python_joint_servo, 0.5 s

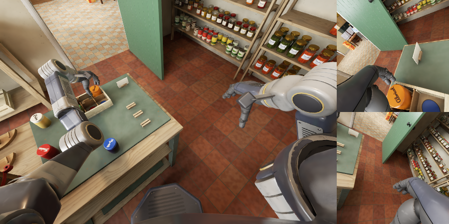R joints 76 55 -45 141 65 -116 32, 329 -274 1049, 0 0 -100, 100 0 0, 96, tips 15 -12 123, 21 106 124, 4 106 125, -13 107 122, -28 104 102. L joints 3 56 25 46 1 -69 -39, 699 284 872, 0 0 -100, -96 26 0, 66, tips 15 -6 124, 24 -87 126, 7 -88 125, -10 -40 61, -21 -39 56. Torso joints 579. Base. Camera 104 -14 1428, 55 -10 -83, -18 -98 0
right.servo_j([1.329, 0.962, -0.789, 2.453, 1.142, -2.022, 0.558])
right.gripper.move(0.096)
right.move_thumb(0.015, -0.012, 0.123)
right.move_index(0.021, 0.106, 0.124)
right.move_middle(0.004, 0.106, 0.125)
right.move_ring(-0.013, 0.107, 0.122)
right.move_little(-0.028, 0.104, 0.102)
left.servo_j([0.056, 0.982, 0.444, 0.798, 0.026, -1.203, -0.684])
left.gripper.move(0.066)
left.move_thumb(0.015, -0.006, 0.124)
left.move_index(0.024, -0.087, 0.126)
left.move_middle(0.007, -0.088, 0.125)
left.move_ring(-0.010, -0.040, 0.061)
left.move_little(-0.021, -0.039, 0.056)
torso.move(0.579)
base.move(0.000, 0.000, 0.000)

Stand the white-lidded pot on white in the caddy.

left.servo_j([0.055, 0.995, 0.439, 0.818, 0.021, -1.233, -0.674])
left.gripper.move(0.067)
left.move_ring(-0.010, -0.040, 0.065)
left.move_little(-0.021, -0.039, 0.060)
